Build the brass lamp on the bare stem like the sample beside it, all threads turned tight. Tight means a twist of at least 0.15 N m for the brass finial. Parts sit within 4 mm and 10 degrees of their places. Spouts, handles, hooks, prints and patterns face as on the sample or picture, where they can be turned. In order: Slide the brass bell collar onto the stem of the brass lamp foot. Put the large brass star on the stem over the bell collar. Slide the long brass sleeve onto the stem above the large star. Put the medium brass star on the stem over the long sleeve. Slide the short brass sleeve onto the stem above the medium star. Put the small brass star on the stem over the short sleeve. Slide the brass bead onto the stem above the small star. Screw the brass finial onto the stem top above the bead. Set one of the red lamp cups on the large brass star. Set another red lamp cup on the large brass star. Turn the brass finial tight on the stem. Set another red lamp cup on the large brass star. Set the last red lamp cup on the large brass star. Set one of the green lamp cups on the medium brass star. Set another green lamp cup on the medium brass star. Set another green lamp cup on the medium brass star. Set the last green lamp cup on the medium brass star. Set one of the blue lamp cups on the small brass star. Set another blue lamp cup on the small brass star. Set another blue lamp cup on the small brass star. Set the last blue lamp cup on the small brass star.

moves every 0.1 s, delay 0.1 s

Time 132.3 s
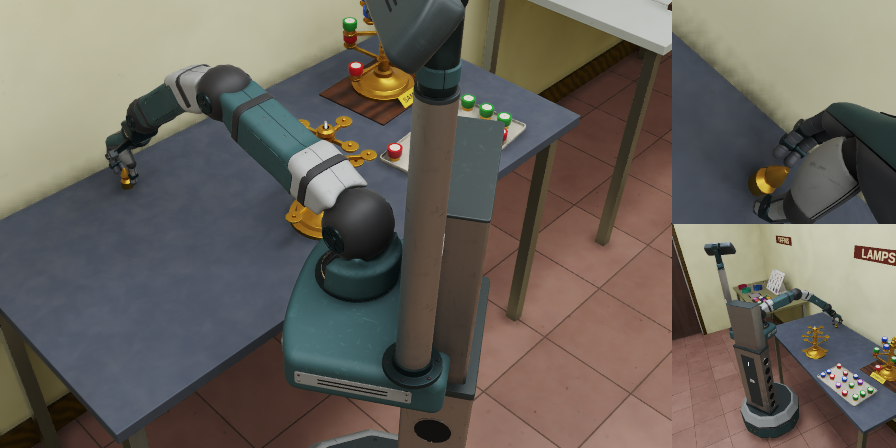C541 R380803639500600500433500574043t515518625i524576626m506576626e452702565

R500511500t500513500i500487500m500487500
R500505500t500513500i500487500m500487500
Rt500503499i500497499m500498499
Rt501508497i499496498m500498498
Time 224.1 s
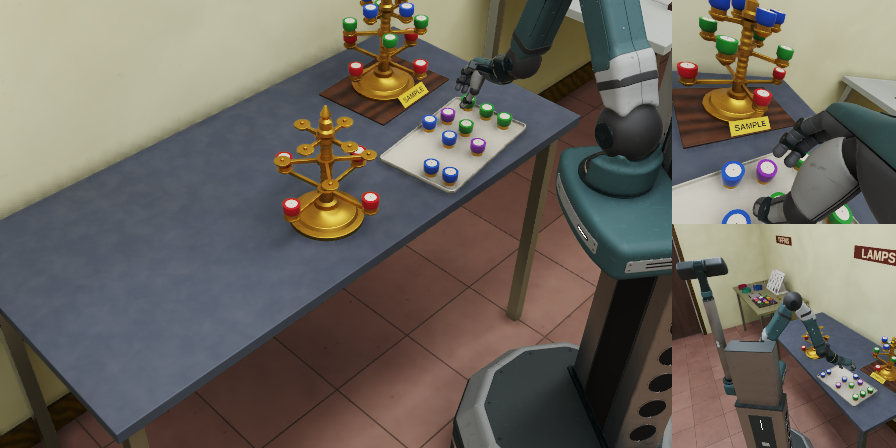C541 R578777683457590512512492599044t515517624i524576625m506576625e613653615

R537521542498518507500
R537524543498517507500
R535527540498516507500
R527530530499512505500
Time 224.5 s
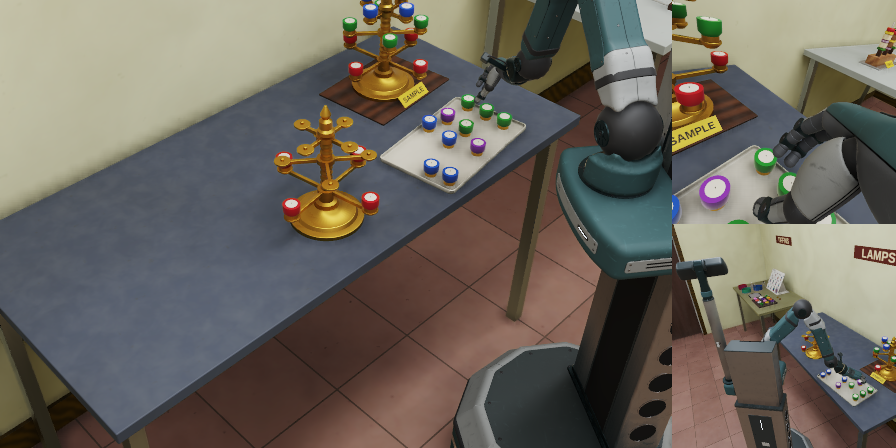C541 R590785699452586519533498594044t515517624i524576625m506576625e616660625

R518529519500508503500
R510519509
R505508503
hold
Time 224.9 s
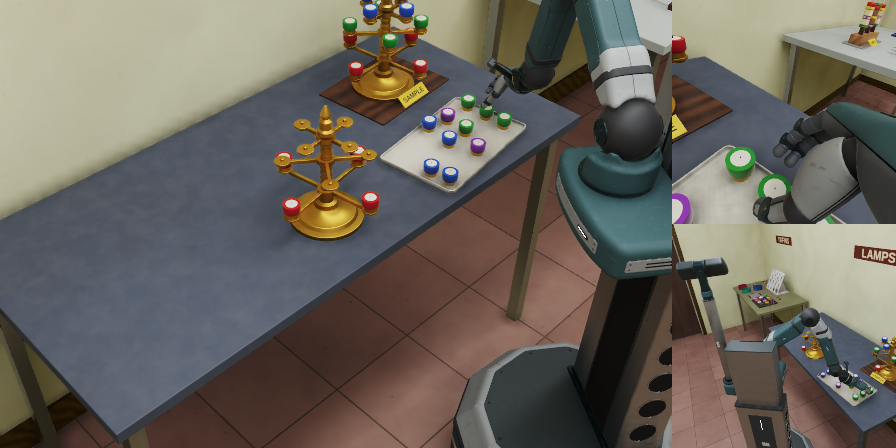C541 R596794706451584523542500591044t515517624i524576625m506576625e619669634

hold
hold
hold
R501509500
R501518500
